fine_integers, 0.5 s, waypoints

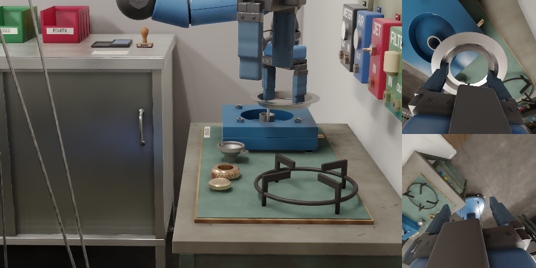R 650 -93 321, 0 0 -100, 0 -100 0, 94. L 447 471 139, 0 0 -100, 89 -46 0, 92. Base. Camera 999 -901 475, -47 84 -28, 87 49 0
65011,-9312,32085,-31416,-4,9,9400,44727,47118,13882,26805,16318,44,9160,0,0,0

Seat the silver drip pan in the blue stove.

65021,-9366,32096,-31421,-5,-1,9400,38143,53685,13593,23409,20898,20,9400,8,-13,-3
